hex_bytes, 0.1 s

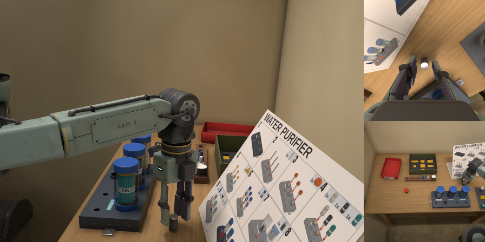R -3 415 658, 0 100 0, -75 0 -67, 37. Base. Camera 459, 1 29 96, 100 -4 0

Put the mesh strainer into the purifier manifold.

800800800800800800E68800800800
